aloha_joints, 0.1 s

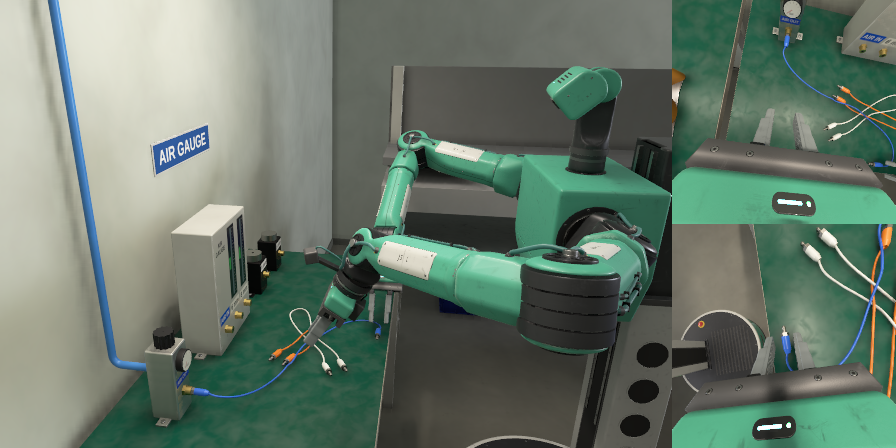R joints 99 36 -125 116 -89 29 -13, 486 -48 49, 2 53 -85, 100 -5 0, 28. L joints 118 62 -121 120 70 -60 -118, 598 305 212, 53 -3 -85, -5 -100 1, 28. Torso joints 573. Camera 455 1135 734, 12 -93 -34, -99 -12 1
[2.059, 1.077, -2.106, 2.098, 1.222, -1.055, -2.062, 0.26, 1.724, 0.626, -2.178, 2.027, -1.553, 0.500, -0.234, 0.25, 0.573]

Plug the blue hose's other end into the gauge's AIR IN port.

[2.059, 1.076, -2.106, 2.098, 1.222, -1.055, -2.063, 0.26, 1.725, 0.629, -2.177, 2.027, -1.551, 0.502, -0.239, 0.25, 0.572]
